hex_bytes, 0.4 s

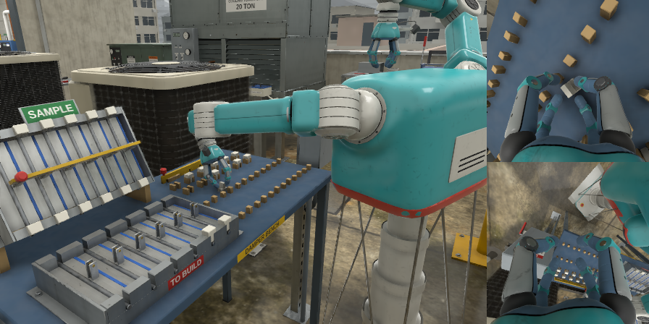R 454 92 1194, -1 100 0, -82 0 -57, 40, tips 0 -27 123, 26 0 123, 0 26 123, -26 0 123. L -78 460 1076, 34 87 -36, -71 -2 -71, 29, tips 0 22 123, 24 0 123, 0 -21 123, -25 0 123. Base. Camera 488, 0 34 94, 100 1 0

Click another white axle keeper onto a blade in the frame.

800800800800800800AE4800800800800800800800800800800800800800800800800800800D8C8007BF80D8008008008008457F0800800800800800800
